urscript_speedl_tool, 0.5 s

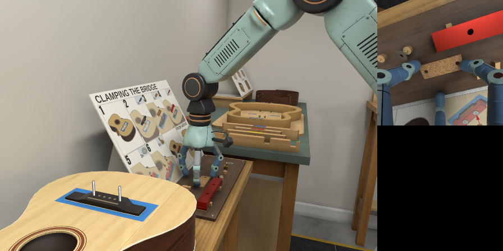R 35 338 779, 1 100 0, -92 1 -38, 72, tips 0 -44 146, 39 22 146, -38 22 147. Base. Camera 354, 0 24 97, 100 -2 0

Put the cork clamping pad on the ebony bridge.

speedl(in_tool([-0.012, -0.012, 0.002, 0.00, 0.00, 0.00]), a=5)
rq_move(127)
set_thumb([0.000, 0.000, 0.000])
set_index([-0.002, 0.000, 0.000])
set_middle([0.000, 0.000, 0.000])
set_base([0.000, 0.000, 0.000])
